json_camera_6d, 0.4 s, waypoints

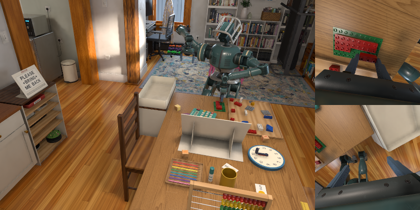R 279 -418 2189, -1 87 49, -85 -27 46, 110. L 571 -53 2069, -1 87 49, 16 -49 86, 46. Base. Camera 1768, 1 -87 -49
{"right": {"position": [0.279, -0.418, 2.189], "rotation": [-0.530, 0.412, -0.741, -0.848, -0.272, 0.456], "gripper": 0.110}, "left": {"position": [0.571, -0.053, 2.069], "rotation": [-0.987, -0.088, 0.135, 0.161, -0.487, 0.858], "gripper": 0.046}, "base": [0.000, 0.000, 0.000]}

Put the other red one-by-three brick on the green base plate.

{"right": {"position": [0.279, -0.418, 2.189], "rotation": [-0.530, 0.412, -0.741, -0.848, -0.271, 0.456], "gripper": 0.110}, "left": {"position": [0.571, -0.051, 2.071], "rotation": [-0.987, -0.090, 0.135, 0.162, -0.487, 0.858], "gripper": 0.036}, "base": [0.000, 0.000, 0.000]}
